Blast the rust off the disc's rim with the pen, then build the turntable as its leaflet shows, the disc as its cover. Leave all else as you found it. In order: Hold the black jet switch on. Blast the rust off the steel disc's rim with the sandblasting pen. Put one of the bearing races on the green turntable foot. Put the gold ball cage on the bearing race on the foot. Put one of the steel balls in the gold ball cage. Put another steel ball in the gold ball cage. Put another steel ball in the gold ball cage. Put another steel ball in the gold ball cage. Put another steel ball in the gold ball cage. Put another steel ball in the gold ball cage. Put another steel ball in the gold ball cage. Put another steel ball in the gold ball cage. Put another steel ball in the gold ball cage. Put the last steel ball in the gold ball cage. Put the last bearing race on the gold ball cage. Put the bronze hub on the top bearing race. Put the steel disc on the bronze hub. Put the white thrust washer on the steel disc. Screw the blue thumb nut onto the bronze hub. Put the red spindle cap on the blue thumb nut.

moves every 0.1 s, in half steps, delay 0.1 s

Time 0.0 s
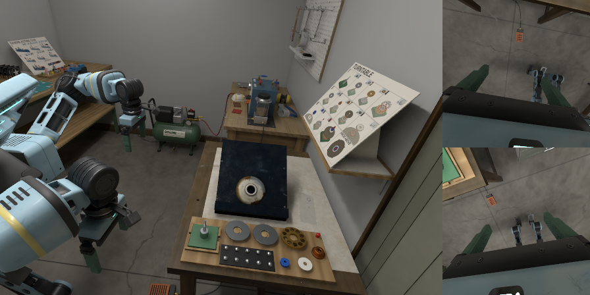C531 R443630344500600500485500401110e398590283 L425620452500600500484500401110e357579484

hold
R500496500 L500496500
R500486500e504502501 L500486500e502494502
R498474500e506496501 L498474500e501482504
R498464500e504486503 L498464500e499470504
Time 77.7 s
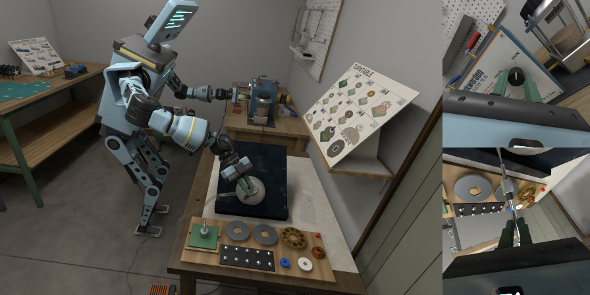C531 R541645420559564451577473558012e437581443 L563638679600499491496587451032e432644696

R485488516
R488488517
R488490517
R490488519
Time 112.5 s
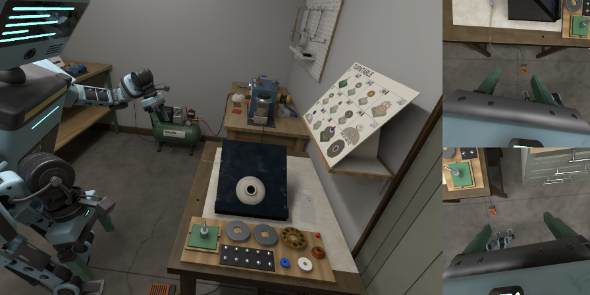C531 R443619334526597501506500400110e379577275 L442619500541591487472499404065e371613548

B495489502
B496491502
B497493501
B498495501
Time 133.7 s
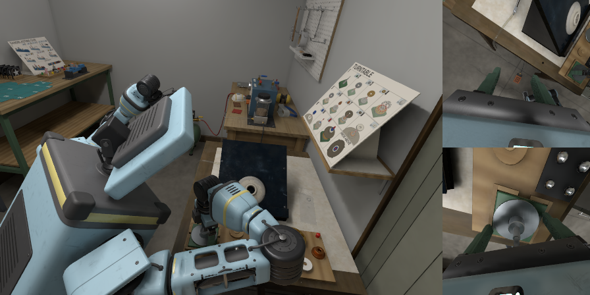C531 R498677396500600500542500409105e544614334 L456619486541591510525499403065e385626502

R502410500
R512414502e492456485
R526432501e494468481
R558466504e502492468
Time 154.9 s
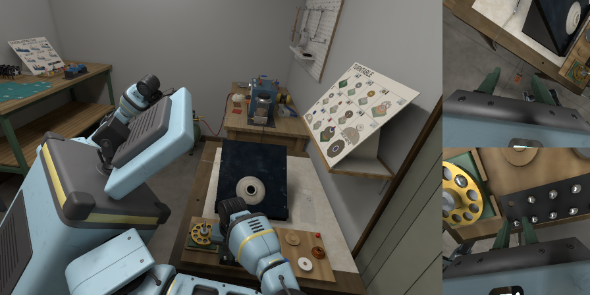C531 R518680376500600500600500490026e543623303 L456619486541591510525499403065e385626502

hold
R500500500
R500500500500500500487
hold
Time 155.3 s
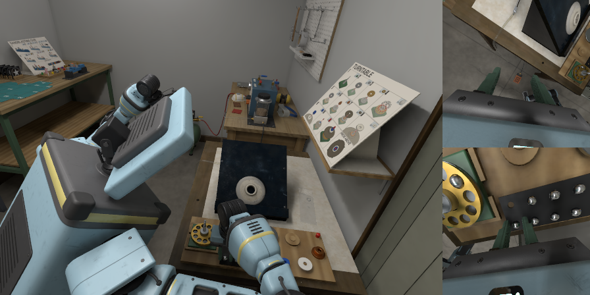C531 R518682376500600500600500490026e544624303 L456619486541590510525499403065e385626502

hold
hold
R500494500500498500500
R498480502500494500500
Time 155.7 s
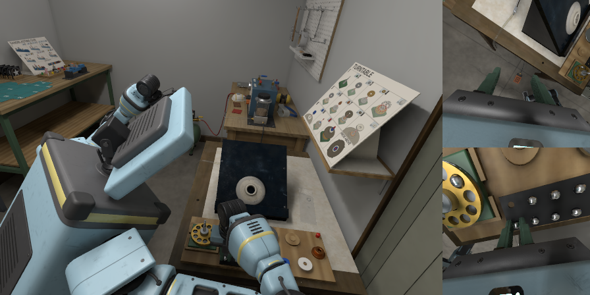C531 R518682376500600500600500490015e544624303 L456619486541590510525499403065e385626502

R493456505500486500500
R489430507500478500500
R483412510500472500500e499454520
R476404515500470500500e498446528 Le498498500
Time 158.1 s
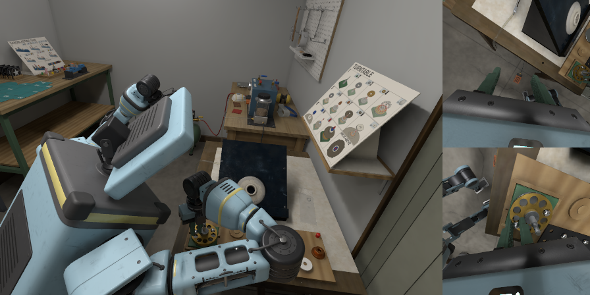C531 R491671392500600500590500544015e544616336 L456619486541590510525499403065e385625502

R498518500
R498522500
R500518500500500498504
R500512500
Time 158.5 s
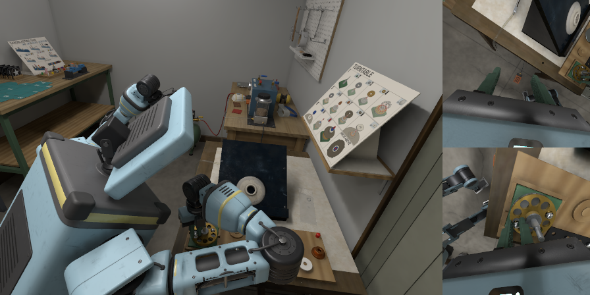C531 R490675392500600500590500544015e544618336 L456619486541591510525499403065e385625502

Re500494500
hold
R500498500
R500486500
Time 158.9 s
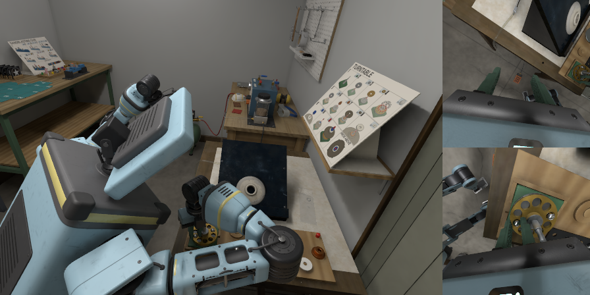C531 R490676392500600500590500544019e544617337 L456619486541590510525499403065e385626502

R502468500
R502442500
R502420500
R508420499500504500500
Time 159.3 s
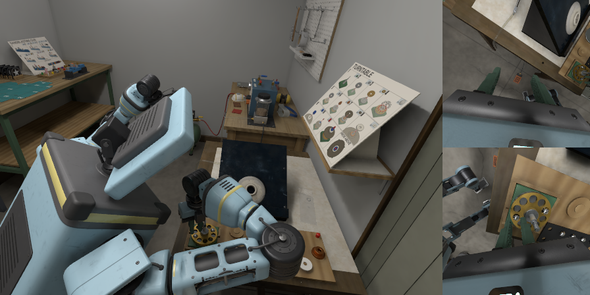C531 R491669392501600500590500544019e543614336 L456619486541590510525499403065e385626502

R519432496500512500503
R537460493500522500500e501480464
R552486489500530500500e504494452
R560500488500534500500e504504452
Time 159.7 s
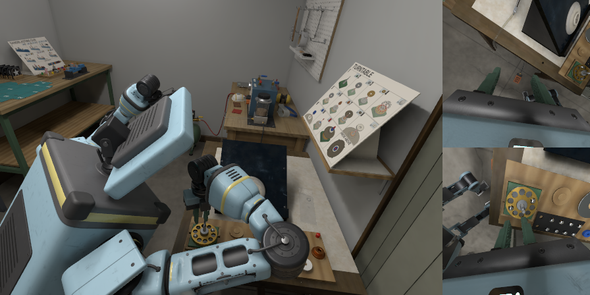C531 R496655391501600500594499534022e543607331 L456619486541590510525499403065e385625502

R562502488500534500503
R564500488500534500500
R562502486500536500500
R564506486500536500500
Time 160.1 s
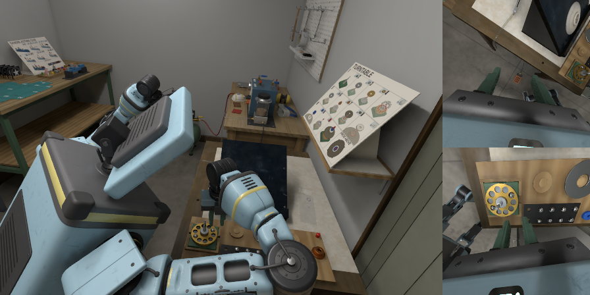C531 R510655389500600500600500508025e544609321 L456619486541590510525499403065e385625502

R564514486498534500500
R560540488498526500500
R552566489500518498503
R540574491500510498500e503528478
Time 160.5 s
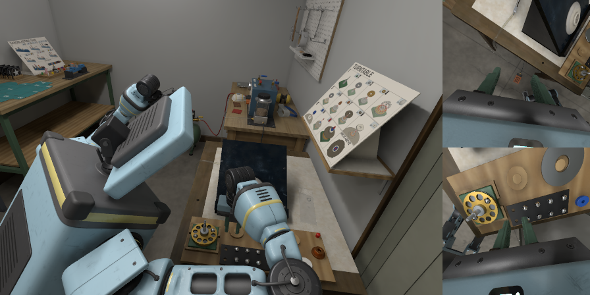C531 R523661386500600500599500486025e544613313 L456619486541590510525499403065e385625502

R525568495
R514548498
R508530497
R504512499
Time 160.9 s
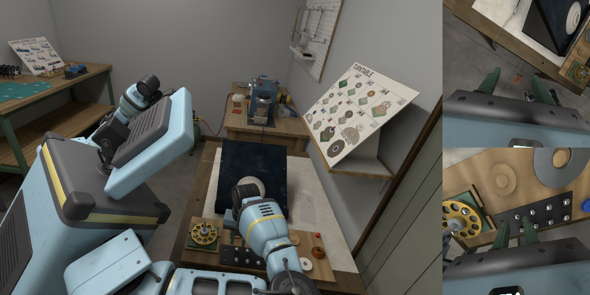C531 R528673385500600500599500483028e544619310 L456619486541591510525499403065e385626502

R500504500
hold
hold
hold
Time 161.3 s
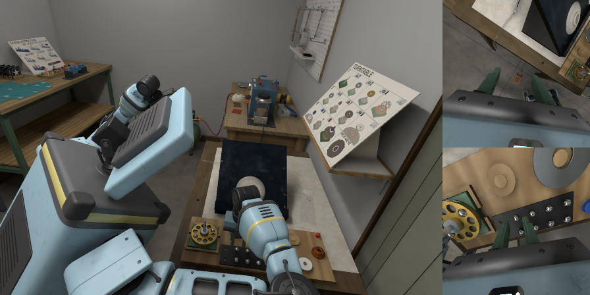C531 R528675385501600500599499483028e544620309 L456619486541590510525499403065e385625502

hold
hold
hold
hold
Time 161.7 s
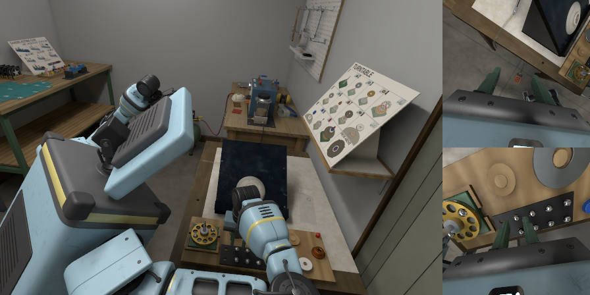C531 R528675385501600500599499483028e544620309 L456619486541590510525499403065e385625502

R500516500
R500530500502500502500
R498534500
R500528500
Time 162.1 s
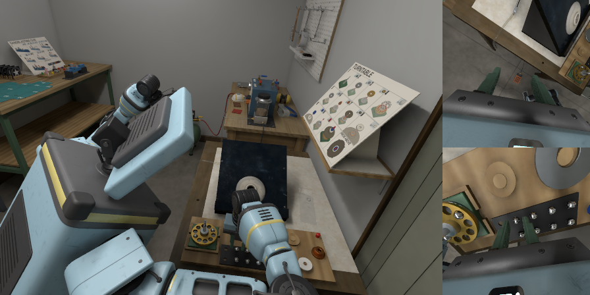C531 R528679385500600500599500483028e545621309 L456619486541590510525499403065e385625502

R500516500
R500506500
hold
R500500500500500500485
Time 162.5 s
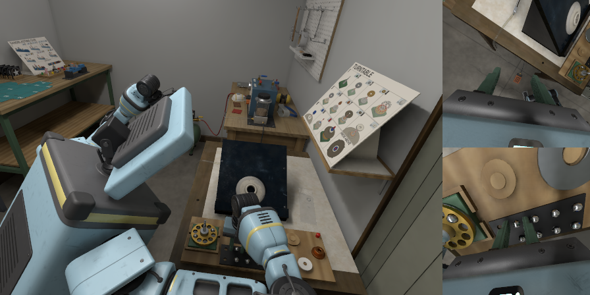C531 R528681385500600500599500483028e545623309 L456619486541590510525499403065e385625502

hold
R500500500
hold
R500498500
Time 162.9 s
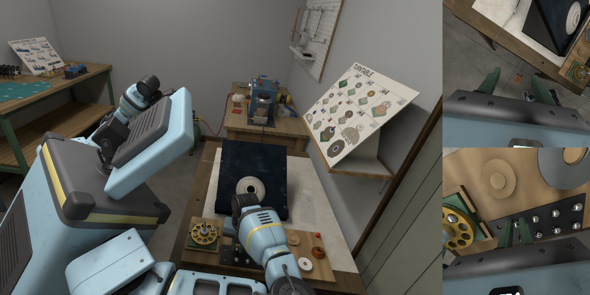C531 R528682385500600500599500483015e545623309 L456619486541590510525499403065e385625502

R500488500
R500472500
R496448501
R487428506e499464510
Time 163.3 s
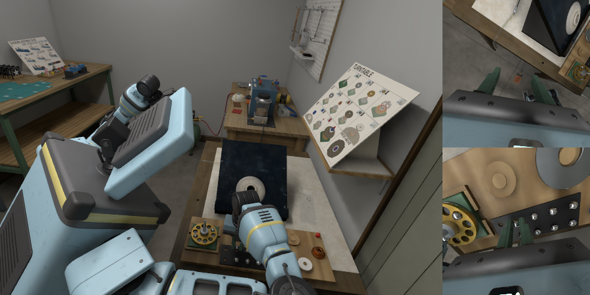C531 R528677385500600500599500483015e545622309 L456619486541591510525499403065e385625502

R463434519e500460528
R440452528
R427474535
R425494536
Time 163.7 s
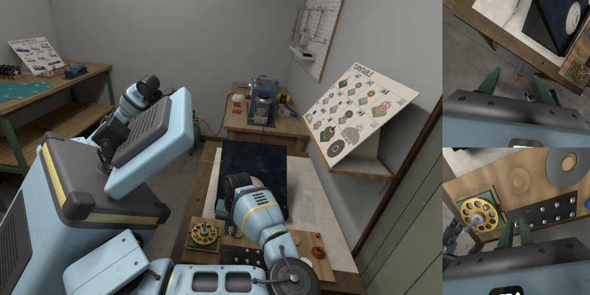C531 R519665389500600501599500483015e544615315 L456619486541590510525499403065e385625502

R439516530
R459530519
R479532507
R492524503
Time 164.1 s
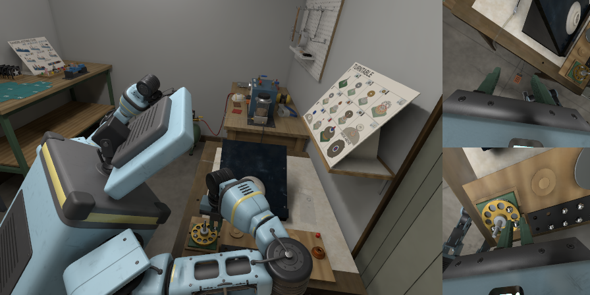C531 R507669395500600500599500483015e545614326 L456619486541591510525499403065e385625502

R500512500
hold
hold
hold
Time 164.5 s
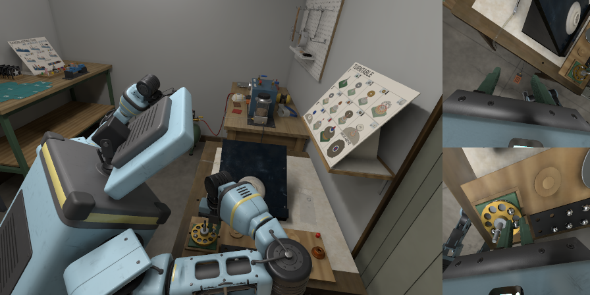C531 R507671395500600500599500483015e545616327 L456619486541590510525499403065e385625502

hold
hold
hold
hold
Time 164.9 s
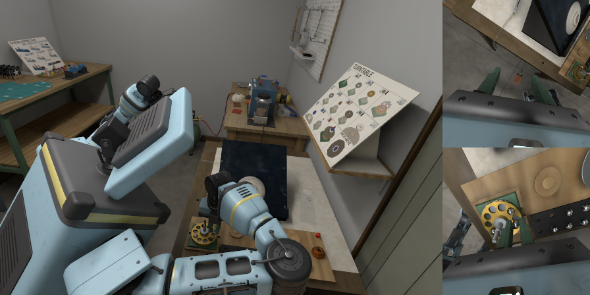C531 R507671395500600500599500483015e545616327 L456619486541590510525499403065e385625502

R500510500e500500500
R500520500498500500500e499502506
R500522500
R500520500500500500504
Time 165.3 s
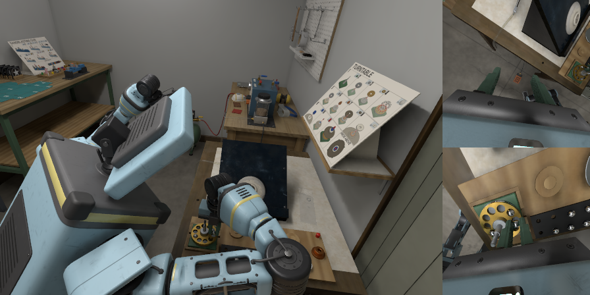C531 R507674395500600500599500483015e545616327 L456619486541590510525499403065e385625502

R500514500
hold
hold
R500498500
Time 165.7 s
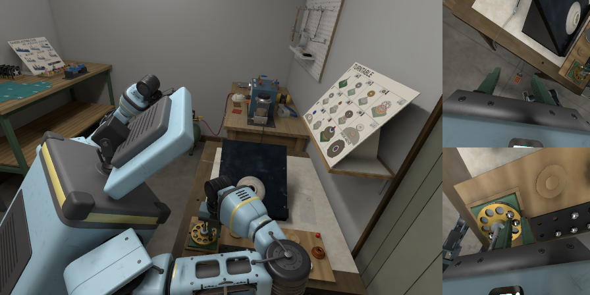C531 R507676395500600500599500483019e545618327 L456619486541590510525499403065e385625502

R500484502
R500468500
R505452495
R514446488500500500504
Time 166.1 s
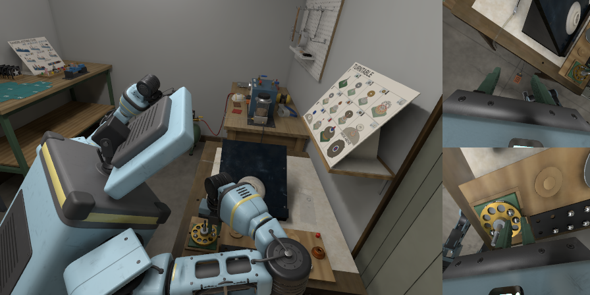C531 R507671395500600500599500483019e545616327 L456619486541591510525499403065e385625502

R535462466
R556486443500500500503e499502417
R570500429e493508404
R572508429e489514404
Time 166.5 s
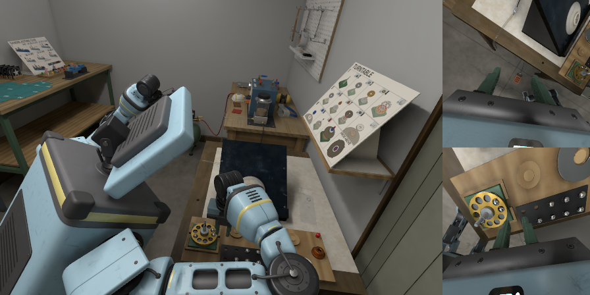C531 R516665386500600500599500483025e544614317 L456619486541590510525499403065e385625502

R556528445
R537546463
R519546480498500500500
R507532493
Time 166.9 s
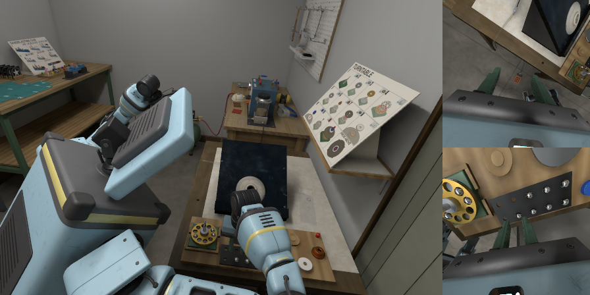C531 R527672375500600500599500483025e542619300 L456619486541590510525499403065e385626502

R500516500
hold
hold
hold
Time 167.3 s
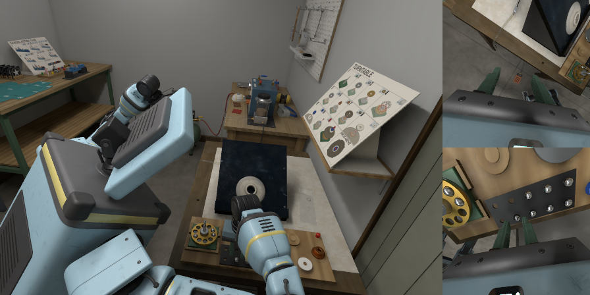C531 R527675375500600500599500483025e542621299 L456619486541590510525499403065e385626502

hold
hold
hold
hold
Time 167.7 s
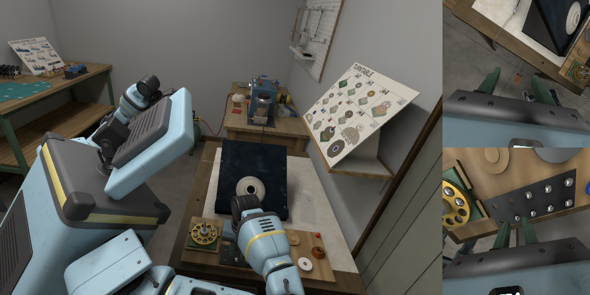C531 R527675375500600500599500483025e542621299 L456619486541590510525499403065e385626502

R502516500
R502532498
R502536498
R500528498
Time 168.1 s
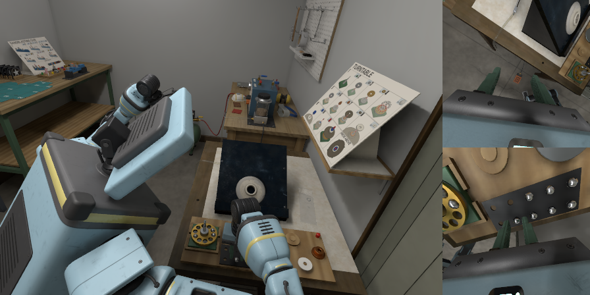C531 R527679375500600500599500483025e543622299 L456619486541590510525499403065e385626502

R500516500
hold
hold
R500500500500500500487
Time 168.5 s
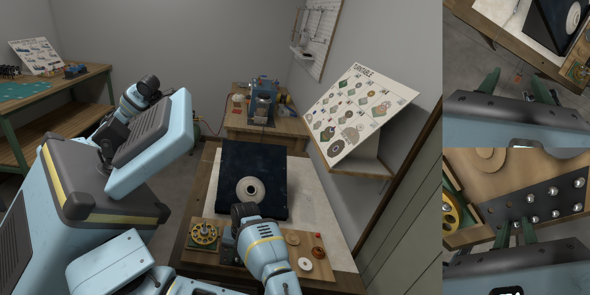C531 R527682375500600500599500483025e543624299 L456619486541590510525499403065e385626502

hold
hold
hold
R500498500
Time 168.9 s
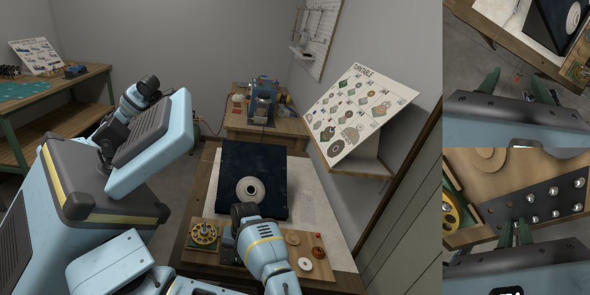C531 R527682375500600500599500483015e543624299 L456619486541590510525499403065e385626502

R498486502
R493468505
R487440508e501470508
R482418512e500458514 Le498498500
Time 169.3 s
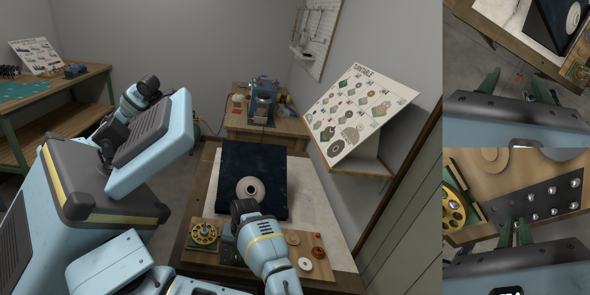C531 R527679375500600500599500483015e543623300 L456619486541591510525499403065e385626502

R474408517e501456524
R463414523500500500500e501456536
R445434535
R427458545
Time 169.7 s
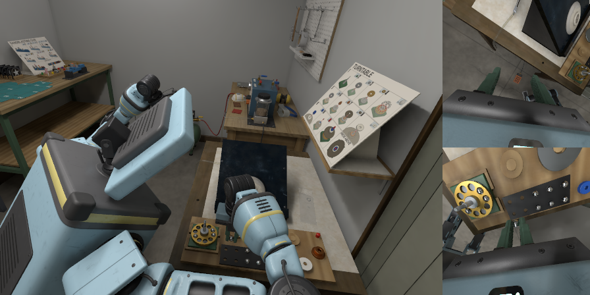C531 R520658380500600500599500483015e543613305 L456619486541591510525499403065e385626502

R416482551
R414496553
R416502553e492474594
R421504550e486474589
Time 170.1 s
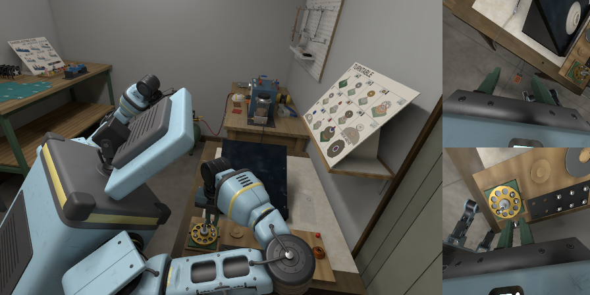C531 R502655390500600500599499483015e543607323 L456619486541591510525499403065e385626502

R438522538
R461546523
R483564510
R494564503
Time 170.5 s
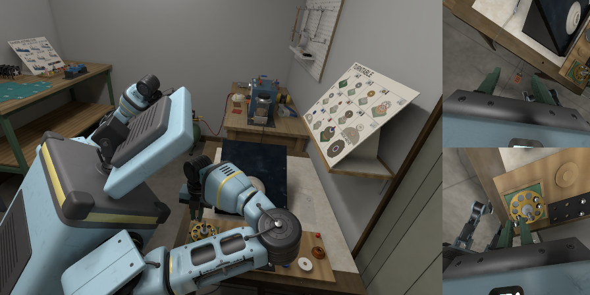C531 R490661398500600499599500483015e541605339 L456619486541591510525499403065e385625502

R498550500
R500532500
hold
hold
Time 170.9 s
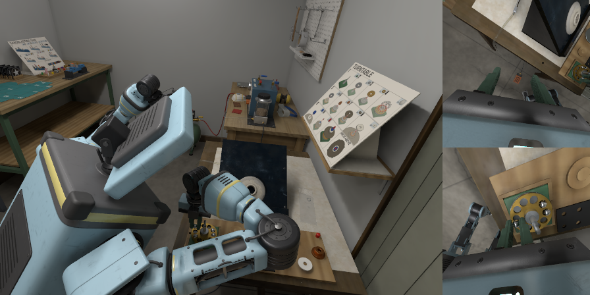C531 R490671398500600500599500483015e542612341 L456619486541590510525499403065e385625502

hold
R500500500
hold
hold
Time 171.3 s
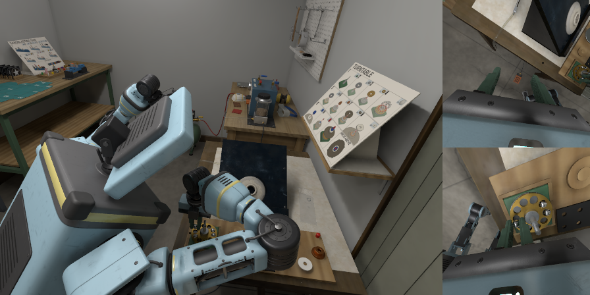C531 R490671398500600500599500483015e542612341 L456619486541590510525499403065e385625502

hold
hold
hold
R500510498
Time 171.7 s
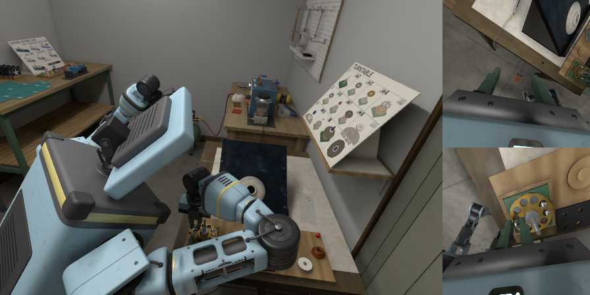C531 R490671398500600500599500483015e542612341 L456619486541590510525499403065e385625502

R498520498
R498524498
R500520500500500500504
R500512500
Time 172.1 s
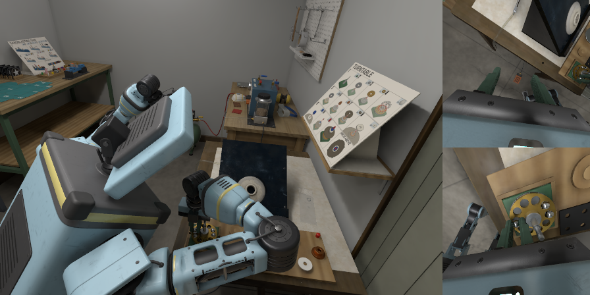C531 R490675397500600500599500483016e542614341 L456619486541590510525499403065e385625502

R502504500
R502488500e498484498
R502468500
R502438500
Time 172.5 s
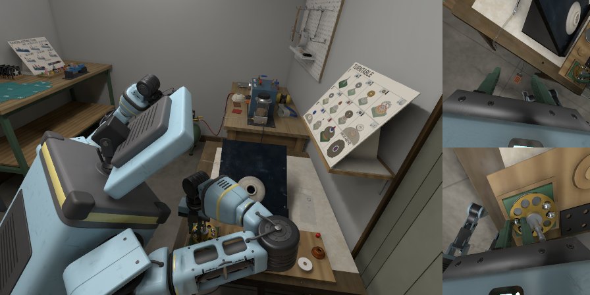C531 R490674397500600500599500483018e542614341 L456619486541590510525499403065e385625502

R504416501
R512416498500504500500
R523434493500510500503
R546462486500520500500
